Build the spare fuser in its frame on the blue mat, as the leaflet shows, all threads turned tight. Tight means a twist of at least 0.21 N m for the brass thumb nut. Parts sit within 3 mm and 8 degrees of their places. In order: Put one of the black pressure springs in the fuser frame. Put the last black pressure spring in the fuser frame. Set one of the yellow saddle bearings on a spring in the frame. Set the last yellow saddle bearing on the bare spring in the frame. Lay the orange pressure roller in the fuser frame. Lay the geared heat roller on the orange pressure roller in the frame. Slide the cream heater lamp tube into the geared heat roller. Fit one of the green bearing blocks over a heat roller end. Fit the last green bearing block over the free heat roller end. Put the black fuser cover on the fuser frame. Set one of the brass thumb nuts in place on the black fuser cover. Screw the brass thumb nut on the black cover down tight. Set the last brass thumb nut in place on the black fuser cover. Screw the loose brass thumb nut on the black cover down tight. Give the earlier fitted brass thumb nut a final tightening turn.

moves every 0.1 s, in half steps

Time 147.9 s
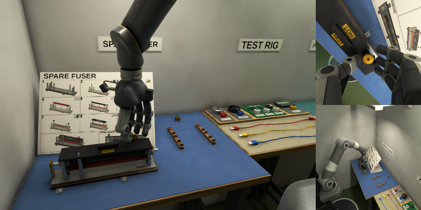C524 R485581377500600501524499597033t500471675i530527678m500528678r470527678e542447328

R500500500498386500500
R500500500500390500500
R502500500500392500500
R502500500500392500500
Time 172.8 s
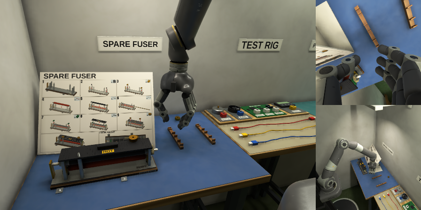C524 R520580404500600499598500478038t500469675i530530678m500530678r470530678e538450329

R520520583502414500500
R512520583500410500500
R512520583500410500500
R510520583502410500500
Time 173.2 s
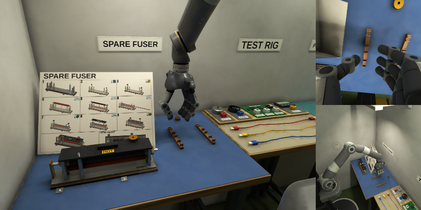C524 R524585423501600499590500544038t500468675i530530678m500530678r470530678e545460345

R513520581501410502500
R513520581501410502500
R512520583502410500500
R513520581502412500500
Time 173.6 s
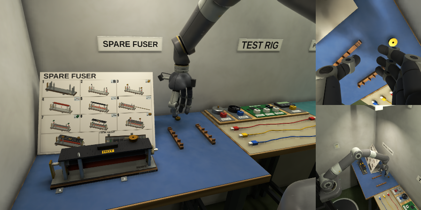C524 R527589442501600499540500592038t500468675i530530678m500530678r470530678e552473358

R512520577502416500500
R512518569502426500500
R509514556501440502500
R505508538502456500500
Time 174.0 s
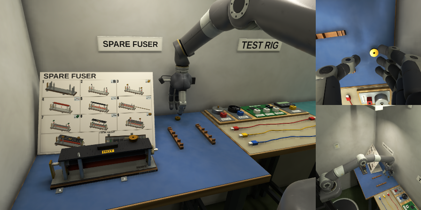C524 R529593455500600500490500599038t500468675i530530678m500530678r470530678e558491368

R502504525502472500500
R499502512500488500500
hold
hold
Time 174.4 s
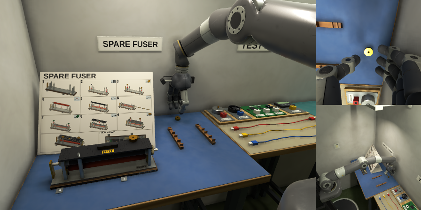C524 R530594460500600499472501596038t500468675i530530678m500530678r470530678e558498370

R500498500502500500500
hold
hold
R500514500
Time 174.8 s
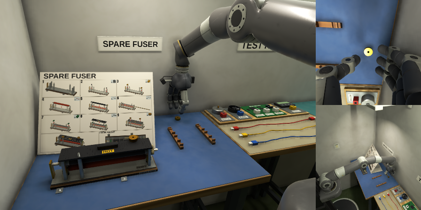C524 R530594460500600500472500596038t500468675i530530678m500530678r470530678e558497369

R500530500
R500542500
R500544500t500503500i500496500m500497500r500496500
R500538500t500511500i500489500m500489500r500488500
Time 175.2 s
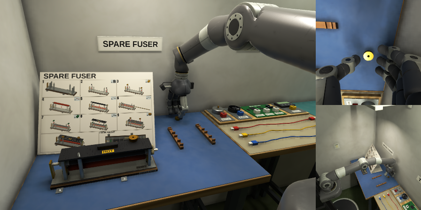C524 R530602460500600500472500596038t500469675i530529678m500530678r470529678e558502370

R500530502i500489500m500489500r500488500
R500518502t500500501i500499500m500500501r500499500
Rt500502499i500500499m500500499r500500499
Rt500505498i500500499m500498499r500500499
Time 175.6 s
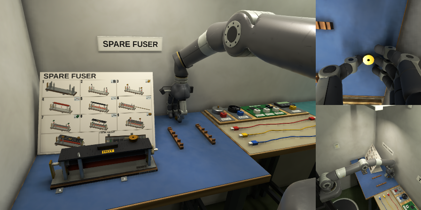C524 R530606460500600500472500596026t500474676i530522678m500524678r470522678e558505371

Rt500507498i500497499r500497499
R500502500m500496499
Ri500498500r500498500
R500498500i500498500m500495499r500498500
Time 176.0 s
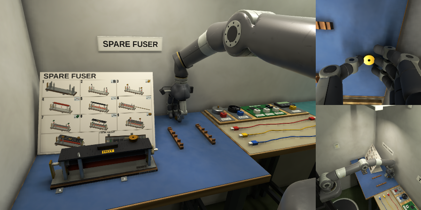C524 R530606460500600500472500596024t500477675i530520677m500524678r470519677e558505371

R500482500t500505499
R499460498500498500500m500494499
R499434487500492500500i500499500m500493498r500499500
R498420477500482500500t500505499i500499500m500492498r500499500
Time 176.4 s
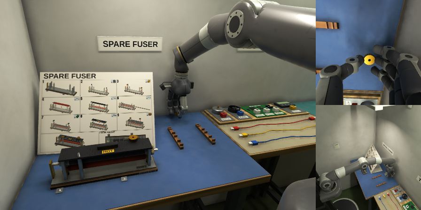C524 R529598459500600500469500595023t500478675i530518677m500525678r470518677e558497369

R493432453500464500500
R488454431498448500500i500499500r500499500
R487466412498434500500m500491498
R487472402498424500500i500499500r500499500
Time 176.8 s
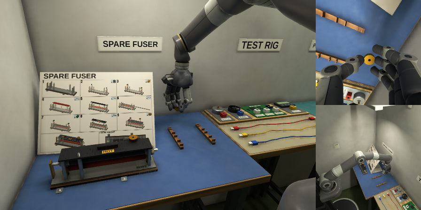C524 R527586445500600500436499577023t500478675i530517677m500524679r470517677e560474362

R486472391498416500500e528410453
R484472385499412498500e531416450
R481470380500408498500
R481470378498406500500
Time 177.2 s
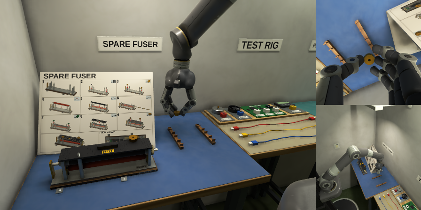C524 R523580420500600501402500520023t500478675i530517677m500524679r470516677e567455350

R472472382496406499500
R458478388498408500500
R434486403498412500500
R409492418499418498500
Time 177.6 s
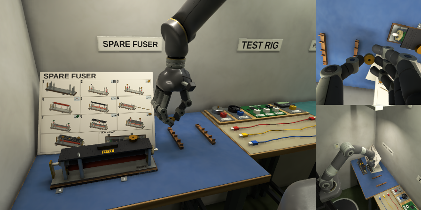C524 R514575395499600501413500451023t500478675i530517677m500524679r470516677e569444340

R395498433499424498500
R390500435498426500500
R390500435498428501500
R392500436498428500500
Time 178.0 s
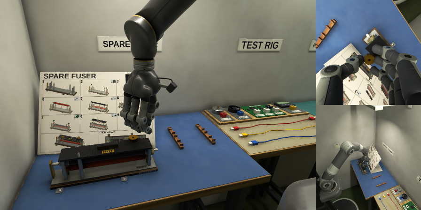C524 R493575382500600500449500414023t500478675i530517677m500524679r470516677e560448341

R392500436500428500500
R390498435500428502500
R394498438500430502500
R399500442500432502500
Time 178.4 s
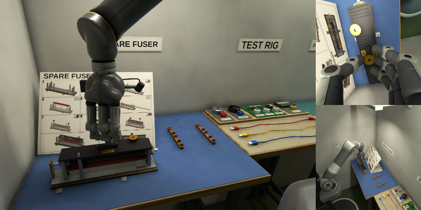C524 R469574368500600500502500400023t500478675i530517677m500524679r470516677e547455342

R412502449500440502500
R432502458500454500500
R455508472502470500500
R477520486501484502500
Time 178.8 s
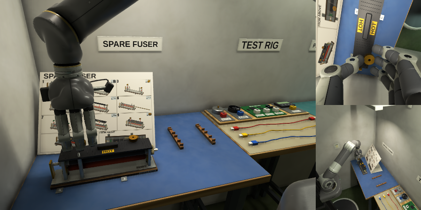C524 R450576357501600500544500410023t500478675i530517677m500524679r470516677e536462341

R491520496500494502500
hold
hold
hold
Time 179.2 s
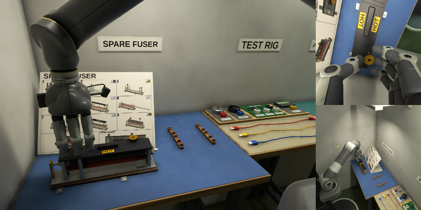C524 R449578356500600500546500411023t500478675i530517677m500524679r470516677e535463341

hold
R500500500i500499500m500490497r500499500
R500504502498498500500
R500506502499498498500
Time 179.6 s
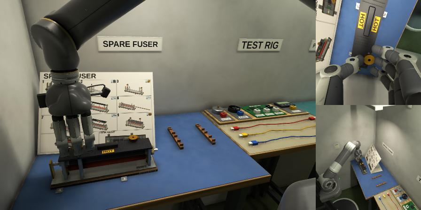C524 R449579357500600499547499412023t500478675i530516677m500524679r470516677e535464342

R500508502499500498500
R498510500
R500510500
R502510500
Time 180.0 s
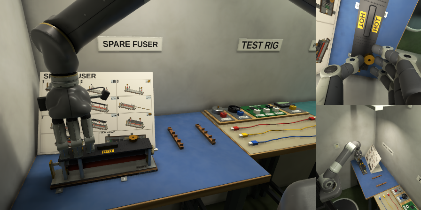C524 R449581357501600498547498412023t500478675i530516677m500524679r470515677e534466342

R502510500
R500506500
R500502500
hold
hold
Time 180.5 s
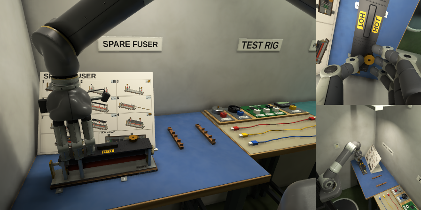C524 R449582357501600498547498412023t500478676i530516677m500524679r470515677e534466342

R500500500500544500500e489486479
R502500500500588500500
R500500500502602500500
R500500500502602500500
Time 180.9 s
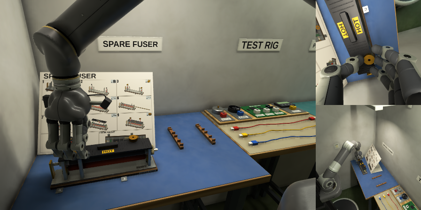C524 R449582357500600499486499401023t500478676i530516677m500524679r470515677e532463338

R502500499500602500500
R500500498500604500500
R500500498500604500500
R500500498500602500500
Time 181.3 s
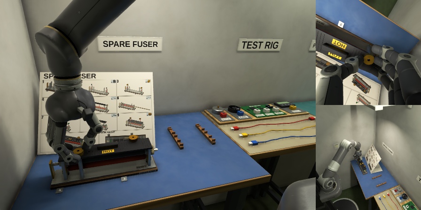C524 R449582357499600499419499441023t500477676i530516677m500523678r470515677e529460332

R500500498500602500500
R500500498500606498500
R500500498500608498500
R499500498500608500500
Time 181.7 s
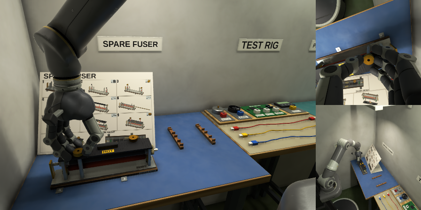C524 R450582357500600500402500519023t500477676i530516677m500523678r470515677e526458326

R499500498500606500500
R498500500500606500500
R498500500500608500500
R498500500500608500500t500508498
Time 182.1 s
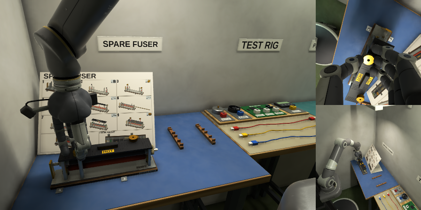C524 R450582356500600500448500585023t500476676i530516677m500522678r470515677e522457319

R498500500500606500500
R498500500500610500500
R498500500500612500500
R498500501500612500500
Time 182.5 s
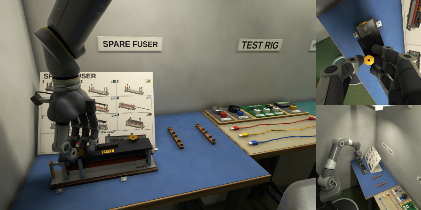C524 R449582356500600500529500596022t500477676i530516677m500523678r470515677e518457312

R498500501500612500500
R498500501500614500500
R500500502500614500500
R500500502500614500500
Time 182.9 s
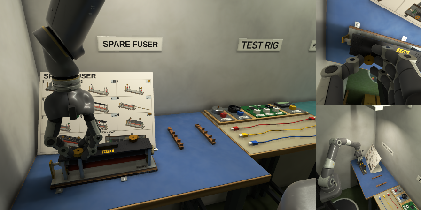C524 R449582356500600500592500538022t500478676i530516677m500523679r470515677e514459304

R499502504500612500500
R500502502500612498500
R501500502500610498500t500505498m500492497
R501500502500574500500t500502499m500496499
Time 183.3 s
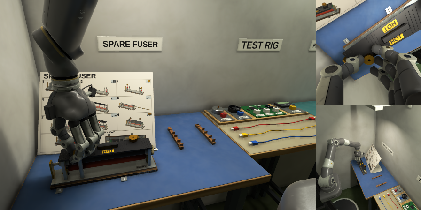C524 R449582356500600500594500465023t500478676i530516677m500524679r470515677e509462297

R501498502t500499500m500501500
R502496500500466500500t500498500i500502500m500502500r500502500
R500494500500414500500t500497500i500504500m500503500r500504500
R500492498500390500500t500496500i500505500m500504500r500505500
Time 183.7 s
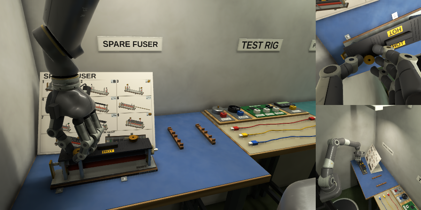C524 R449581357500600500600500495028t500475676i530518677m500527679r470518677e510461298

R500494498500386500500t500494500i500508501m500505500r500509501
R500496498500386500500i500507501m500501500r500508501
R500498500500386500500t500497500i500506501
R502498500500388500500m500498499r500503500
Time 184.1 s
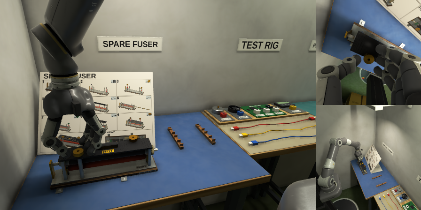C524 R449581356500600500568500574035t500470676i530526678m500529679r470526678e515458306

R502498500500388502500r500502500
R502500499500388500500
R502500500500388500500
R500500500498390500500
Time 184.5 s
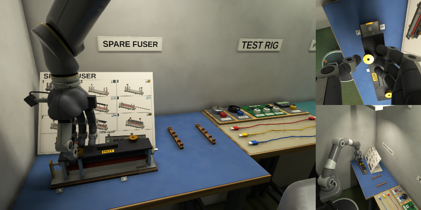C524 R449581356500600500487500599034t500470676i530527678m500528678r470527678e519456313

R502500500500392500500
R502500500500392500500
R502498500500392500500
R502500500500394500500
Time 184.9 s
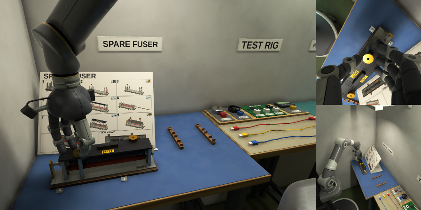C524 R449581356500600500418500557034t500470676i530527678m500528678r470527678e523456320

R502500500500394500500
R500500500500392500500
R500500500500392500500
R501500502500394498500
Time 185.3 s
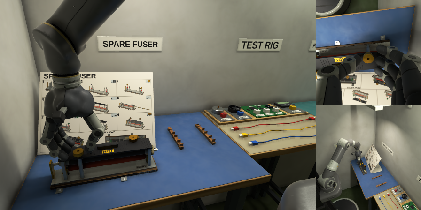C524 R449581356500600500403500478034t500470676i530527678m500528678r470527678e527457327

R501500502500396498500
R500500500500398500500
R500500500500398500500
R500500500500398500500
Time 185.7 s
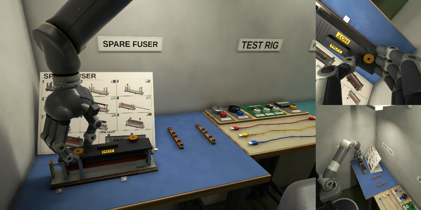C524 R449581357500600500448500415034t500470676i530527678m500528678r470527678e530459333

R498504501500398500500
R498506501500398500500t500503499i500498500m500498500r500498500
R500506500500398500500t500506499i500495500m500490500r500490500
R500506500500398500500t500506500r500494500
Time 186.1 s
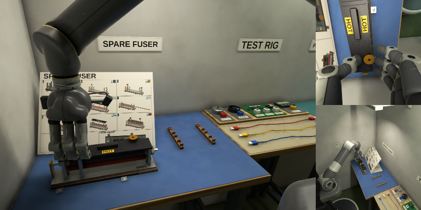C524 R449582357500600500524500403027t500473676i530524678m500524678r470522678e533463338

R500504500500426500500i500495500m500501500r500495500
R500504502500468500500t500504500i500495500m500502499r500496500
Rt500499500
Rt500502499i500501500m500495499r500500499
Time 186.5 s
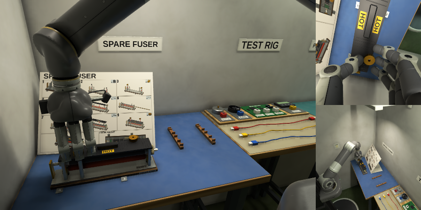C524 R449583357500600500547500412026t500476676i530519678m500526678r470518678e533464340

Rt500505498i500500499m500493499r500500499
R502498500500528500500t500507498i500499499m500492499r500499499
R502498500500570500500
R500500500500596500500t500506498
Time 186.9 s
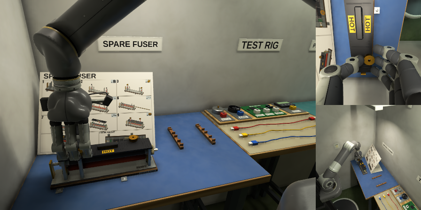C524 R449582357500600500513500401023t500478675i530519677m500524679r470518677e533463339

R500500498500602500500i500499500m500492498r500498500
R502498500500604500500
R500498498500604500500t500506498
R500500498500602500500i500499500
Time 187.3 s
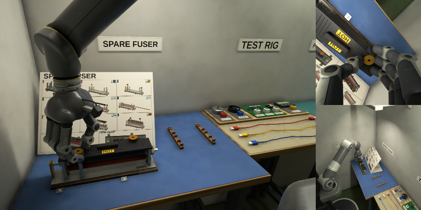C524 R449582357500600500438500421023t500478675i530518677m500524679r470516677e530461334

R500500498500602500500
R500500498500602500500
R498500500500604500500
R498500500500608500500
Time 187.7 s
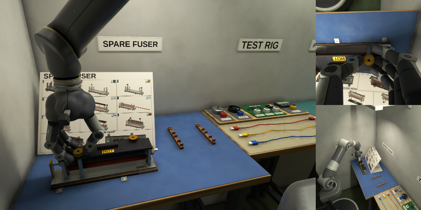C524 R450583357500600500401500490023t500477675i530517677m500523678r470516677e527459328

R498500500500608500500
R498500500500606500500
R498500500500608500500
R498500500500608500500
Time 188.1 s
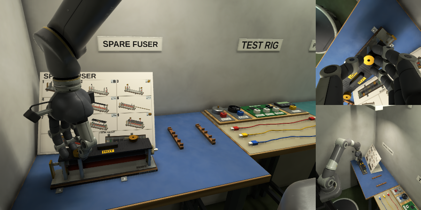C524 R450582356500600500426500567023t500477675i530517677m500523678r470516677e523457321

R498500500500608500500
R498500501500610500500
R498500501500612500500
R498500501500614500500
